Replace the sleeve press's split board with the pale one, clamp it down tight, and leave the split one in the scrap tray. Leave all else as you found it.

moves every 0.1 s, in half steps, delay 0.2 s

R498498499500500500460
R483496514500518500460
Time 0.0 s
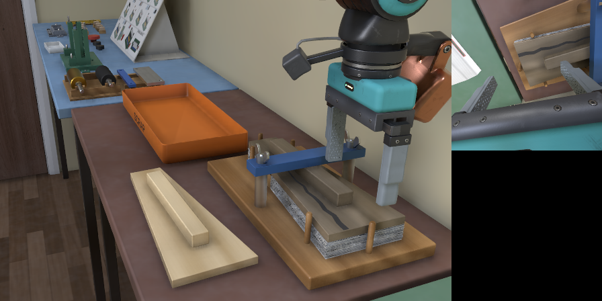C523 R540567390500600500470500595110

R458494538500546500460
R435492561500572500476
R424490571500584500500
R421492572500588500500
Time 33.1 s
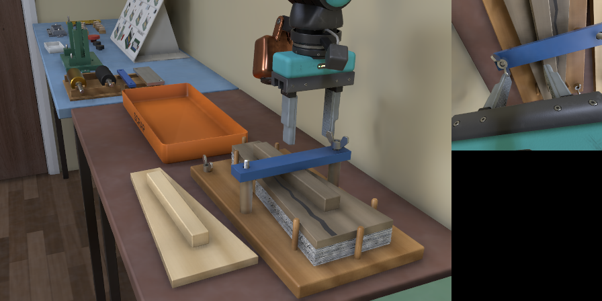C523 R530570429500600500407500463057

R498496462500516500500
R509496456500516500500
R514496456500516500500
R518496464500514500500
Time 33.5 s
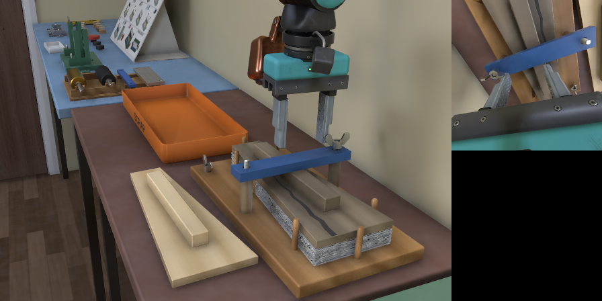C523 R528570424500600500404500472057

R522498475500514500500
R531498490500516500500
R535498500498516499500
R534498511498516499500
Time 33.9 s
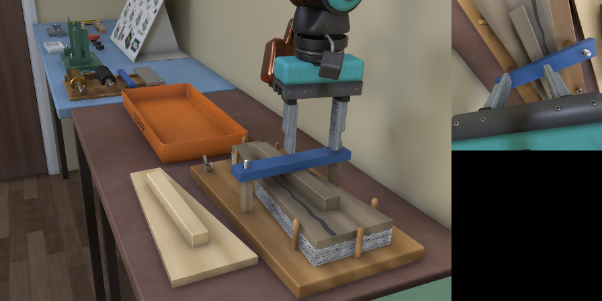C523 R532570419499600500402500480056

R531498519500514500500
R522496530500516500500
R510496540500516500500
R502496549501516498500
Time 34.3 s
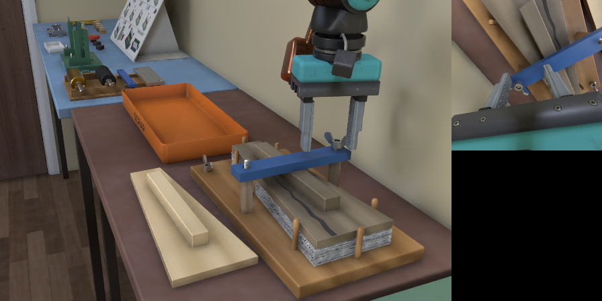C523 R538570422499600500401499490056

R495498550501514498500
R490498546501514498500
R485498537500514500500
R492496532
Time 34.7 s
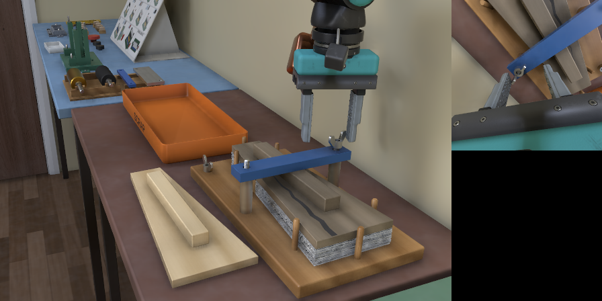C523 R538570431500600499400500499057

R503496523
R518500504
R524502480
R522502455
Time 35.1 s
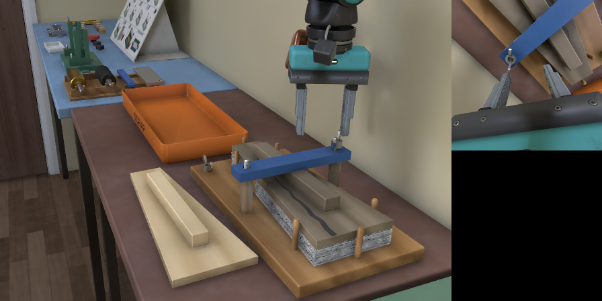C523 R538570435500600499400500503056

R516502446
R506500457
hold
hold
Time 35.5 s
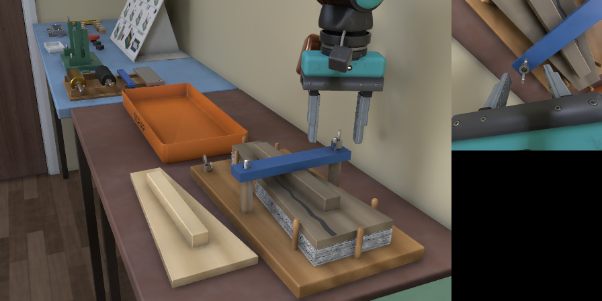C523 R542571428500600500400500503056

hold
R498498499500500500460
R498498499500500500460
R499498497500500500460
R499496497500500500469
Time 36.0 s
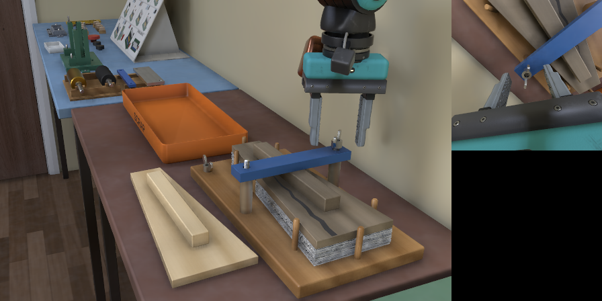C523 R542571427500600500400500503042

hold
hold
R499496497500494500500
R499496497500462500500
